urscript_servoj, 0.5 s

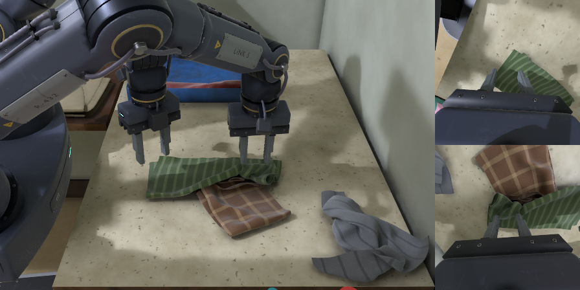R joints -11 60 15 73 -33 57 -49, 555 -10 62, 1 8 -100, -100 2 -1, 36. L joints -8 44 26 118 -51 44 11, 350 28 60, -2 -5 -100, 88 47 -4, 46. Torso joints 489. Base. Camera 398 -712 611, 9 80 -59, 99 -11 0
servoj([-0.1901, 1.0456, 0.2575, 1.2796, -0.5829, 1.0022, -0.8636]) # right
rq_move(171) # right
servoj([-0.1399, 0.7650, 0.4485, 2.0607, -0.8814, 0.7645, 0.1935]) # left
rq_move(149) # left
set_torso([0.489])
set_base([0.000, 0.000, 0.0000])

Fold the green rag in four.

servoj([-0.1688, 1.0512, 0.2615, 1.3098, -0.5817, 0.9539, -0.8669]) # right
servoj([-0.1803, 0.8540, 0.4672, 2.0076, -0.9628, 0.8148, -0.0076]) # left
